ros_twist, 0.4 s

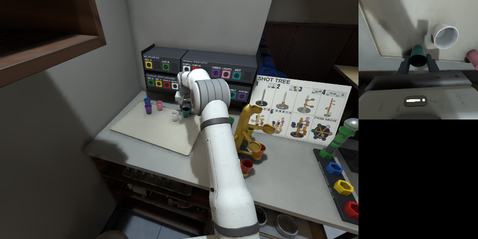R 784 15 56, 19 -7 -98, 32 95 0, 42. Base. Head -6 39. Camera 9 141 621, 77 -8 -63, -11 -99 0

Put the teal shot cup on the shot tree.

twist: {linear: {x: -0.028, y: -0.007, z: 0.134}, angular: {x: 0.00, y: 0.00, z: 0.02}}
gripper: {position: 0.039}
cmd_vel: {linear: {x: 0.000, y: 0.000}, angular: {z: 0.000}}
head: {pan: 0.00, tilt: 0.00}
